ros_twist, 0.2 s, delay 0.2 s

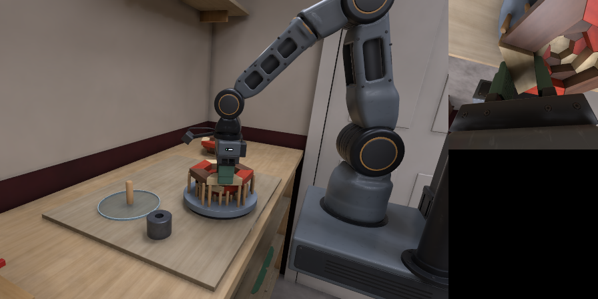R 378 100 120, 0 0 -100, 49 -87 0, 33. Base. Camera 149 664 373, 37 -88 -29, -91 -40 7

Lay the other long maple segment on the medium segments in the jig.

twist: {linear: {x: -0.001, y: -0.002, z: -0.004}, angular: {x: 0.00, y: 0.00, z: 0.00}}
gripper: {position: 0.000}
cmd_vel: {linear: {x: 0.000, y: 0.000}, angular: {z: 0.00}}
